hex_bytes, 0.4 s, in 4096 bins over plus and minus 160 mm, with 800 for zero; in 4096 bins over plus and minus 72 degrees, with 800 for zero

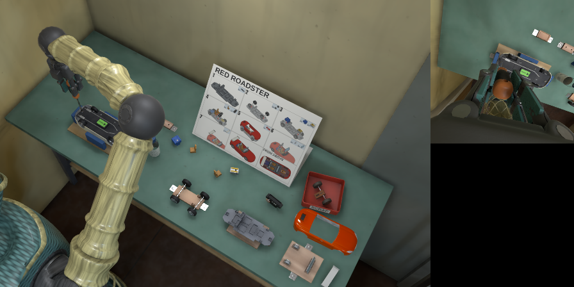R -480 1355 1011, 1 100 0, 89 -1 -45, 28. Camera 2355, 1 87 50, 100 -1 0

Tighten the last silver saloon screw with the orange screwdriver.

7FF7FA8007FF7FB8E6D3C
